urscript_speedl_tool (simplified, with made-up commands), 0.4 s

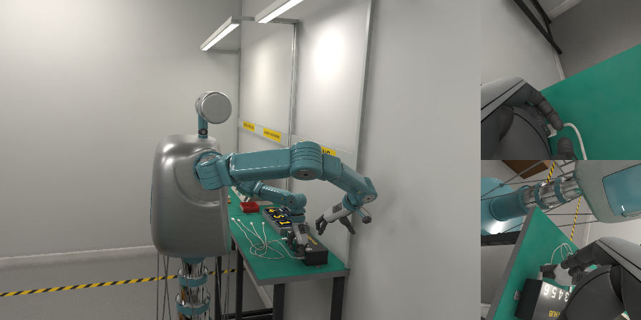R 367 494 1189, 26 86 44, -95 14 29, 96, tips 15 -12 123, 21 106 124, 4 106 125. L 239 660 1347, -24 93 28, -49 -37 79, 5, tips 17 -33 107, 18 -61 108, 6 -44 74. Base. Camera 706, 0 19 98, 100 -2 0

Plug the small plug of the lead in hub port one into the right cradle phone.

right: speedl(in_tool([0.003, 0.010, 0.000, 0.02, 0.28, 0.63]), a=5)
right: rq_move(0)
right: set_thumb([0.000, 0.000, 0.000])
right: set_index([0.000, 0.000, 0.000])
right: set_middle([0.000, 0.000, 0.000])
left: speedl(in_tool([-0.056, 0.208, 0.063, 0.18, 0.09, -0.52]), a=5)
left: rq_move(242)
left: set_thumb([0.000, 0.000, 0.000])
left: set_index([0.000, 0.000, 0.000])
left: set_middle([0.000, 0.000, 0.000])
set_base([0.000, 0.000, 0.000])
